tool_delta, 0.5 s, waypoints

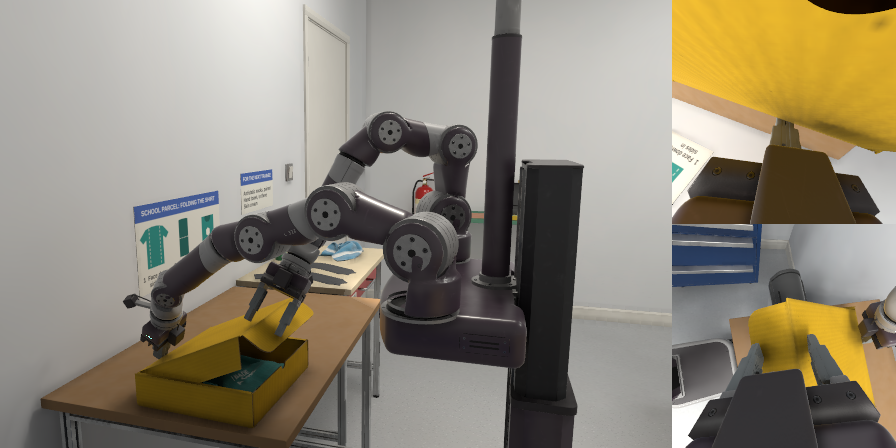R -152 386 1038, -45 81 -38, -89 -35 30, 64. L -418 501 1147, -29 84 45, -45 30 -84, 0. Base. Camera 580, 0 16 99, 100 0 0

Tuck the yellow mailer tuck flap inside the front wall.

R495502509499499499497 L500500500500500500505 B500500500
